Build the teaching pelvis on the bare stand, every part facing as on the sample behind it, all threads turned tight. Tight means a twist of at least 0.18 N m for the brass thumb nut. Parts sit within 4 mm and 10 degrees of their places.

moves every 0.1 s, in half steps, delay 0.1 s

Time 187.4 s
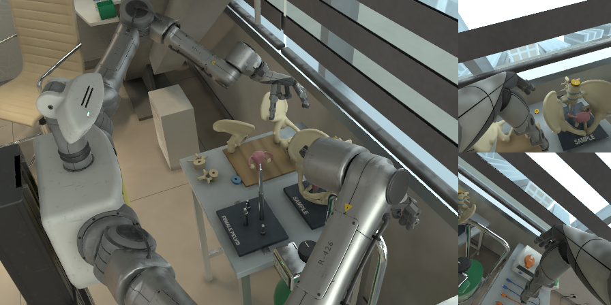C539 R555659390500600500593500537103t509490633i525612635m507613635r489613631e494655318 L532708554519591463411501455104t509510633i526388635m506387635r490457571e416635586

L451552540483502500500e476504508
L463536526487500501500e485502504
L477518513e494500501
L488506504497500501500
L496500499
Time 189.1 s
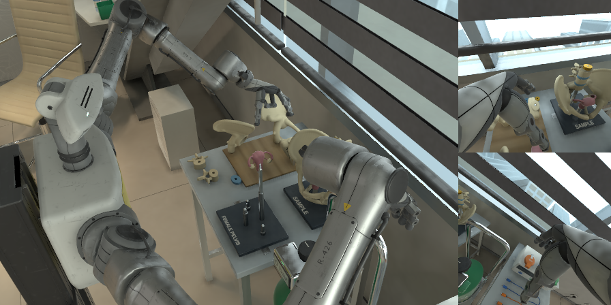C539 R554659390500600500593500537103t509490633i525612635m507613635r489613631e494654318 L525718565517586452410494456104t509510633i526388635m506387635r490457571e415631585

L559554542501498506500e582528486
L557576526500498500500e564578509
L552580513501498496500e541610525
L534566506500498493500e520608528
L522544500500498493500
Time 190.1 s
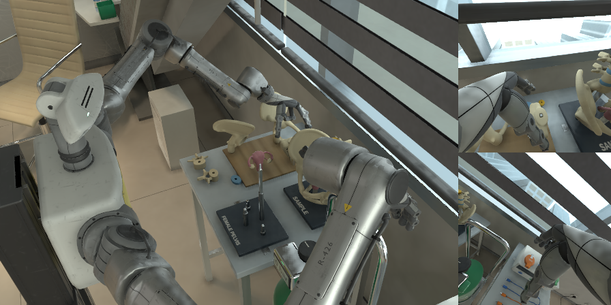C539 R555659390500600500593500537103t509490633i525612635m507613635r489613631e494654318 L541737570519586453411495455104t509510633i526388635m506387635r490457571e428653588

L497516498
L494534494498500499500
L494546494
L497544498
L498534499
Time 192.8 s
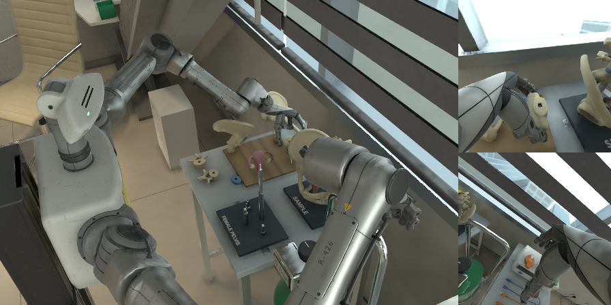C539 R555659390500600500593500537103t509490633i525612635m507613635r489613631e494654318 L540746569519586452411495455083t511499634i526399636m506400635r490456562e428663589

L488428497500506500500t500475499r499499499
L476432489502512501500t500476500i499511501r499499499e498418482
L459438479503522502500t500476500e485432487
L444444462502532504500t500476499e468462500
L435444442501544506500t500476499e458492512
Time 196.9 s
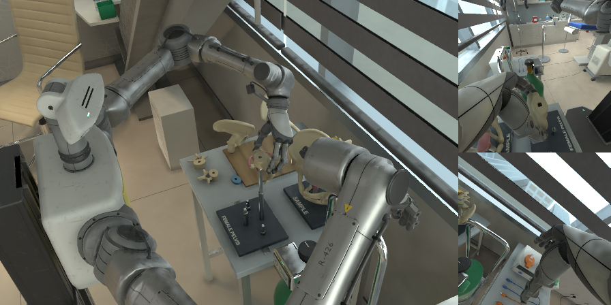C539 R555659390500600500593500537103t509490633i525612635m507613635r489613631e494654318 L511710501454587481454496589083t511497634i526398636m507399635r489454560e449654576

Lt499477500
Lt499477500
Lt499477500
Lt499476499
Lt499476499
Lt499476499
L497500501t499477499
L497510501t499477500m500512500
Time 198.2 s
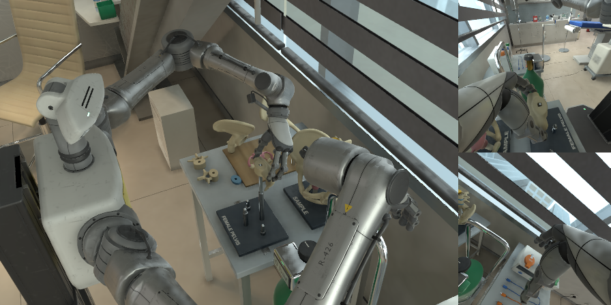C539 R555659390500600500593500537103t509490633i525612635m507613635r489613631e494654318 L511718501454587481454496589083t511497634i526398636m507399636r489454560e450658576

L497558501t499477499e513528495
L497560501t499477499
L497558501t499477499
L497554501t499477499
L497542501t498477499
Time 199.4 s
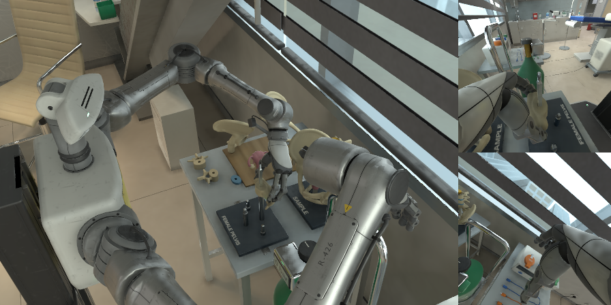C539 R555659390500600500593500537103t509490633i525612635m507613635r489613631e494655318 L511738501455587481454496589083t511498634i526398636m507399635r489454560e452669576

L497502501t499483500i498509500m500509499
Lt499494500i499503500m500503500
Lt500501500i500499500m500499500
hold
Li500499500m500499500
Lt500500501m500499500
Lt500502500i500497500m500497500
Lt499508500i500494500m500493500r500501503
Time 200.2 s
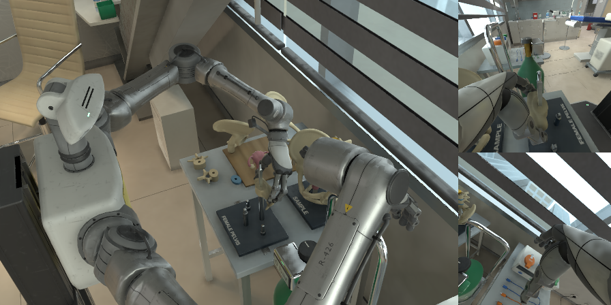C539 R555659390500600500593500537103t509490633i525612635m507613635r489613631e494655318 L511739501455587481454496589089t510500634i527396636m507396636r489454560e452669576

Li499494500m500495500r501502506
Lt499504500r501503507
Li499500500r500501506
Lt500499500i500502500r500500505
hold
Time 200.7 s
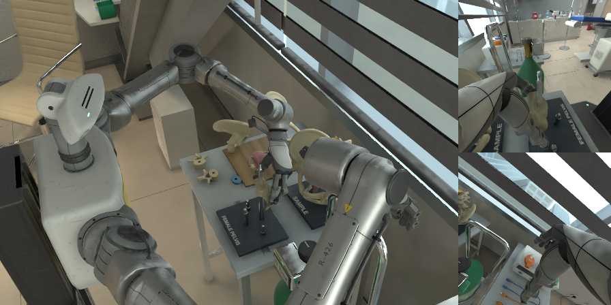C539 R555659390500600500593500537103t509490633i525612635m507613635r489613631e494655318 L511739501455587481454496589100t509507634i525391636m507392636r489456569e452669576

hold
hold
L507490507
L518480512
L525474517e519492486
L527474518500502500500t500498500i500502500m500501500
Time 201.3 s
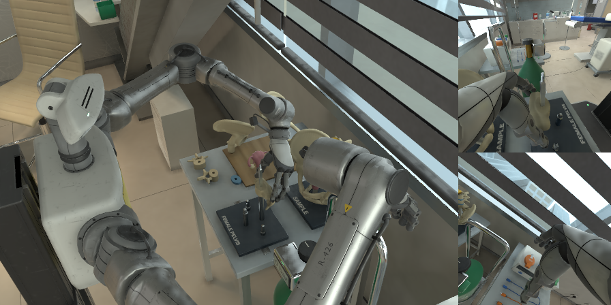C539 R555659390500600500593500537103t509490633i525612635m507613635r489613631e494655318 L513736502455587481454496589099t509507634i526391635m507392636r489456571e453668575

L528468523500510500500t501495500i500505500m500504500
L523462530501520498500t501492500i500508500m500508500
L505458549501540496500t502491500i500509500m500510500
L482464570502556494500t502490500i500510500m500510500
L467472581503568495500t502490500i500510500m500510500e520498482
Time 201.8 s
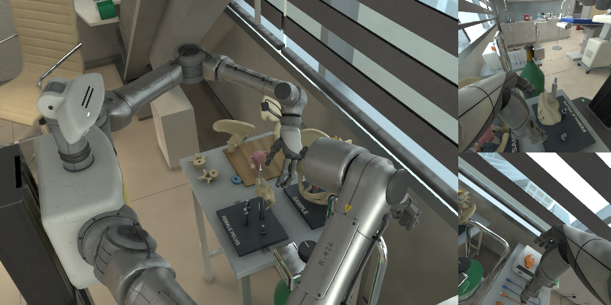C539 R555659390500600500593500537103t509490633i525612635m507613635r489613631e494654318 L518728511453588490473497596079t511496634i526402636m507401636r489456571e458667571

L464482582505574496500t502490500i500510500m500511500e523494477
L467488574507576497500t501495500i500505500m500506500e531494472
L470496566510576500500t500494500i500503500m500503499e525496474
L471500560512576501500t500501500m500502500e524494475
L473504554512576501500t500498500i500504500m500504500e520472475
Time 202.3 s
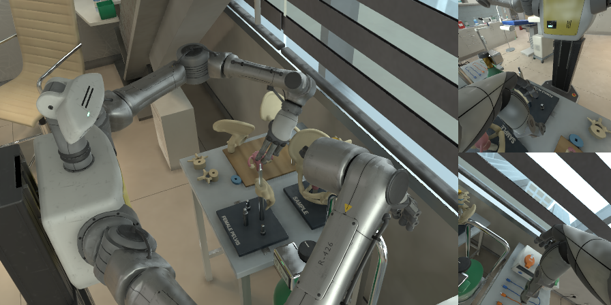C539 R555659390500600500593500537103t509490633i525612635m507613635r489613631e494654318 L511725532461589523536492593056t513485634i526413636m507413635r489456571e462665567

L474506550512576501500t500497500i500502500m500501500e518452473
L474508545513576502500t501487499i499506499m500505499r500500498e513442473
L475512541515576503500t500499500i500501500m500501500r500500501e513438470
L476514539515576503500t500502500e512436467
L477518538514576505500e510438468
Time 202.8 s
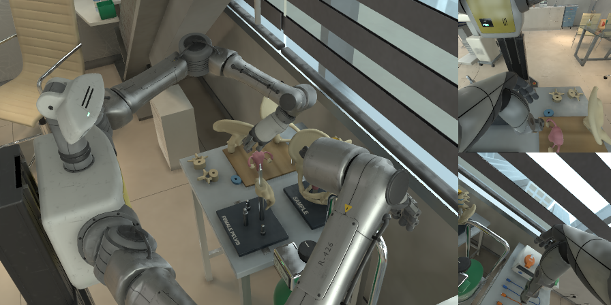C539 R555659390500600500593500537103t509490633i525612635m507613635r489613631e494654318 L506727545485585551585485550046t514480634i525417635m507417635r489456571e464650561

L478520536513576506500e503462481
L480522533513574506500e495494504
L482526531513574506500e490516518
L484528528512574508500e489516519
L487532527512574508500e488512518
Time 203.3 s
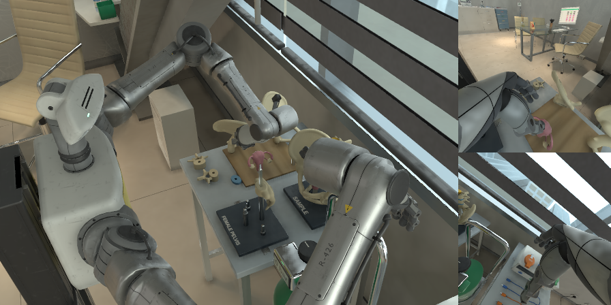C539 R555659390500600500593500537103t509490633i525612635m507613635r489613631e494654318 L504732553515579559599487492050t513482634i526416636m507416635r489456572e462646561

L490532522510574507500
L491532520509574508500
L495530518506574509500
L496532517504574508500
L498528513503566507500
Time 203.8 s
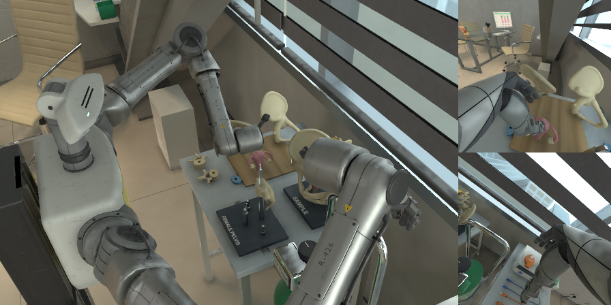C539 R555659389500600500593500537103t509490633i525612635m507613635r489613631e494654318 L504740558544577545574497432050t513482634i526416636m507416635r489456572e457649568

L498524511501556506500
L498516506501540503500
L498510503500524500500
L498504503500510500500
hold
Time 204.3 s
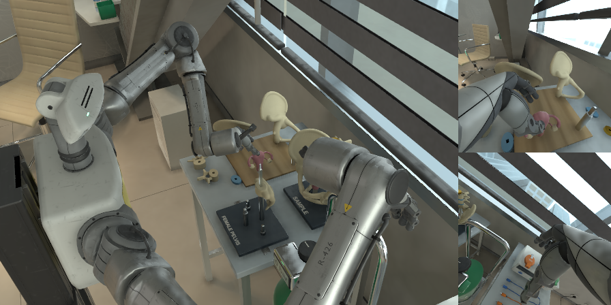C539 R555659390500600500593500537103t509490633i525612635m507613635r489613631e494654318 L505746559557579524538501407050t513482634i526416636m507416635r489456572e449650575

hold
hold
hold
L502516501
L507532504498500499500
L510542507
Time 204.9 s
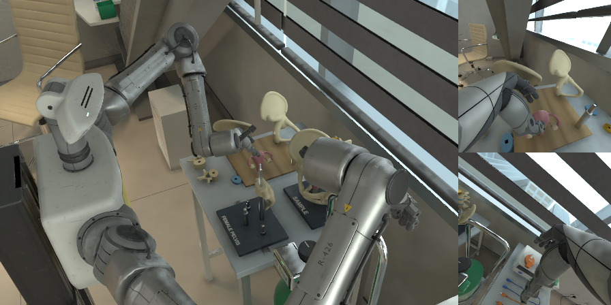C539 R555659390500600500593500537103t509490633i525612635m507613635r489613631e494654318 L505749559556579524538501407050t513482634i526416636m507416635r489456572e451652574

L510538507
L507532504
L505522503
hold
hold
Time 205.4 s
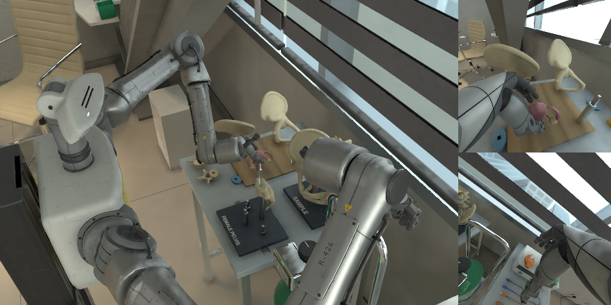C539 R555659390500600500593500537103t509490633i525612635m507613635r489613631e494654318 L508756560557579524538501407050t513482634i526416636m507416635r489456572e453658574

hold
Lt500497500i500504500m500504500
Lt501494500i500507500m500507500
Lt501491500i500510500m500510500
Lt502490501i500510500m500510500
Lt502490501i500506500m500505500
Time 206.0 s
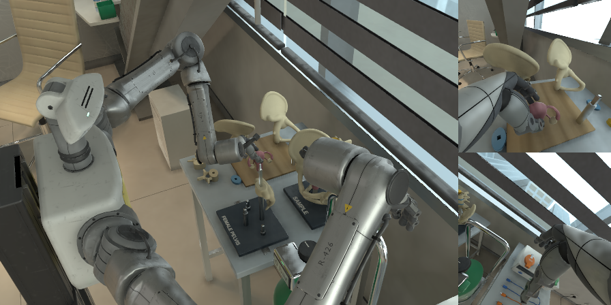C539 R555659390500600500593500537103t509490633i525612635m507613635r489613631e494654318 L508756560557579523538501407034t514475634i526425636m507425635r489456572e453658574

Lt501495500i500506500m500505500
Lt500498499i500503499m500502499
Lt501492497i499506498m500505498r500500498
Lt501483495i499508497m499506497r500500497
Lt502480494i499509497m499507497r500500497
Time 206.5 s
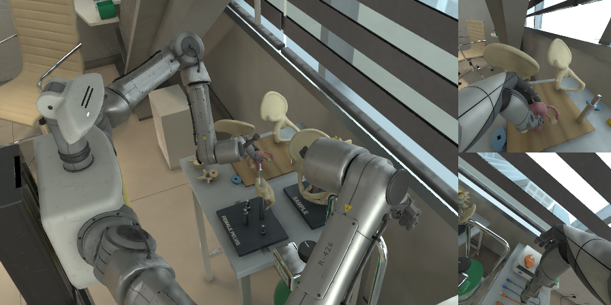C539 R555659390500600500593500537103t509490633i525612635m507613635r489613631e494654318 L508756560557579523538501407024t515470634i526431635m507431635r489456571e453658574

Lt502480494i499510497m500508497r500500497
Lt502480494r500500497
Lt501480494r500500497
Lt502480494i498510497m499508497r500500497
Lt502480494r500499497
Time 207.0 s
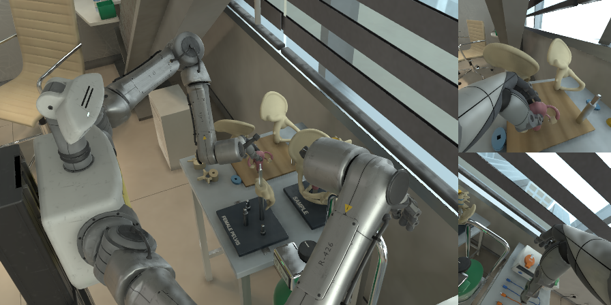C539 R555659390500600500593500537103t509490633i525612635m507613635r489613631e494654318 L508756560557579523537500407022t515469634i526431635m507431634r489456566e453658574

L497492501t502480494r500499497
L497480501t502480494r500499497
L497462498500498500500t501480494
L492450490500492500500t501480494r500499498
L484442470500478500500t501480494
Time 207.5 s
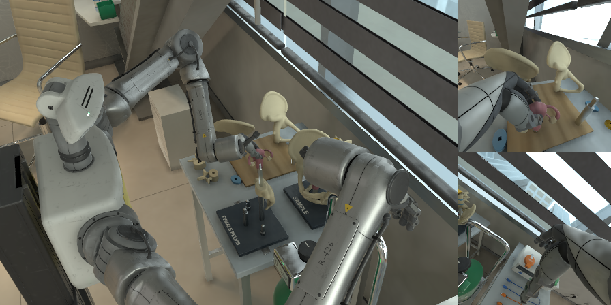C539 R555659390500600500593500537103t509490633i525612635m507613635r489613631e494654318 L507751560556579524538501408022t515469634i526431635m506432634r489455561e452653573

L474440439497462501500t501479493r500499499
L464442413497450501500t501479493e558470435
L461448397499444502500t501480493e573454409
L459454390499442502500t501480494e576446387
L457462384499440502500t501480494e570442376
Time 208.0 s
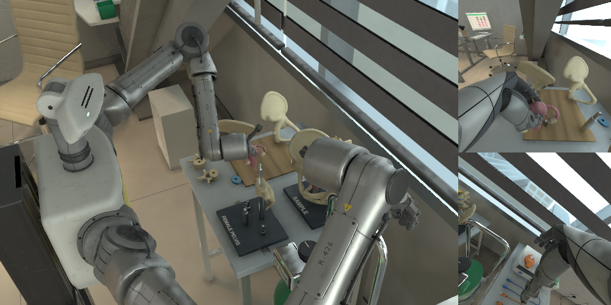C539 R555659390500600500593500537103t509490633i525612635m507613635r489613631e494654318 L501738545546579539566499425022t515469634i526431635m506432634r489454560e462645562

L460472384498438503500t501480494e559466388
L466482386498436503500t501480494e551492404
L473490390498434503500t501480494e544512421
L482498398501432503500t501480494e537520431
L492502405501432503500t501480494
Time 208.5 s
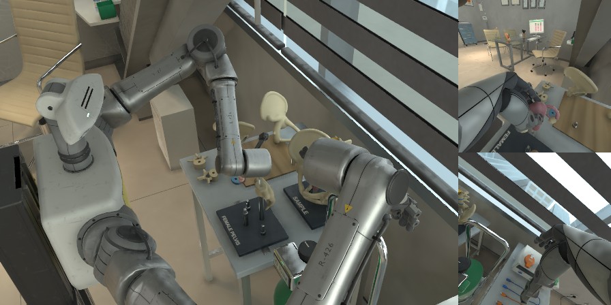C539 R555659389500600500593500537103t509490633i525612635m507613635r489613631e494654318 L491732517519580557595500469022t515469634i526431635m506432634r489454560e476638536

L502506412501432503500t501480493
L511506423500436500500t501480493
L519506436500442500500t501480494
L517508456500456500500t501480494
L513514477500474500500t500480494
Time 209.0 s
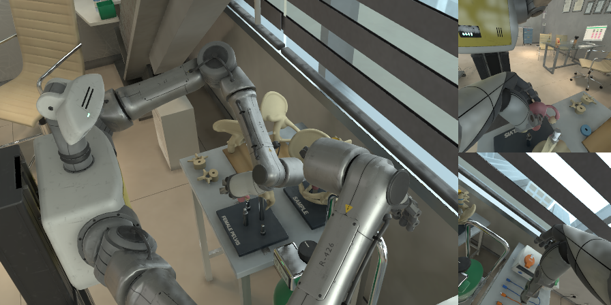C539 R555659390500600500593500537103t509490633i525612635m507613635r489613631e494655318 L491733496484579559597501525022t515469634i526431635m506432634r489454560e482646525

L506516492500488500500t500480494
Lt500480494
L497502501t500480494
Lt500480494
Lt500480494
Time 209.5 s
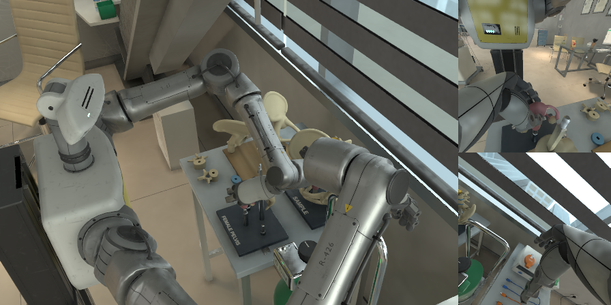C539 R555659390500600500593500537103t509490633i525612635m507613635r489613631e494654318 L492736492477579557593501536022t515469634i526431635m506432634r489454560e483650524

Lt500480494
Lt500480494i498511497
Lt500480494
Lt500480494
L497500501501500498500t500480494
L497506501504502498500t500479494m500507498
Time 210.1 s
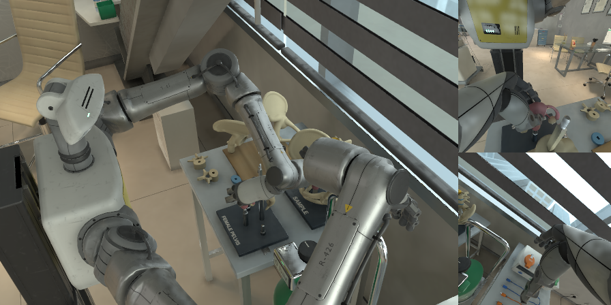C539 R555659390500600500593500537103t509490633i525612635m507613635r489613631e494655318 L492736492477579557593501536022t515469634i526431635m506432634r489454560e483650524

L499512502506504499500t500479494
L497514501t500480494
L497512501t500480494m500508497
L497512501t500480494
L497508501t500480494
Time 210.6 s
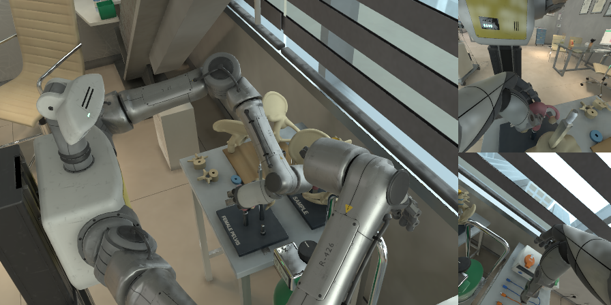C539 R555659390500600500593500537103t509490633i525612635m507613635r489613631e494655318 L493739493478577560594500535022t515469634i526431635m507431635r489454560e484652522

L497504501t500480493
Lt500480493
Lt500480493
Lt499480494
Lt499480494
Lt499480494
L497502501t499480494
L497508501t499480493
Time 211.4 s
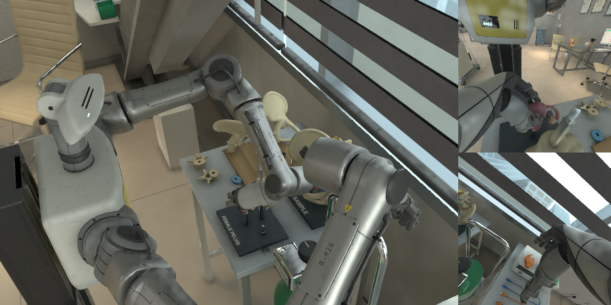C539 R555659390500600500593500537103t509490633i525612635m507613635r489613631e494654318 L493740493478577560594500535022t515469634i526431635m507432635r489454560e484653522

L496514502t499480493
L496514502t499480493
L497510501t499480494
L497504501t499480494
Lt499480494
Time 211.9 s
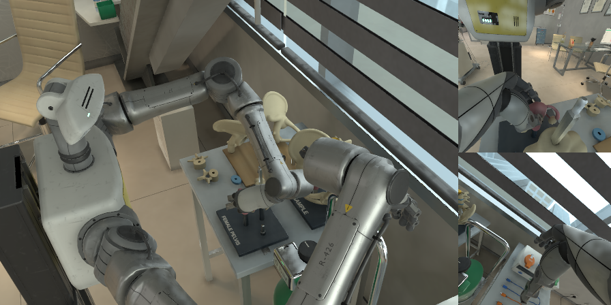C539 R555659390500600500593500537103t509490633i525612635m507613635r489613631e494654318 L493743492478577560594500535022t515469634i526431635m507432635r489454560e485655522

Lt499480494
Lt499480494
Lt499480494
Lt499480494
Lt499490498i499506499m500504499
Lt500499500i500501500m500501500
Lt500501500i500499500m500499500
hold
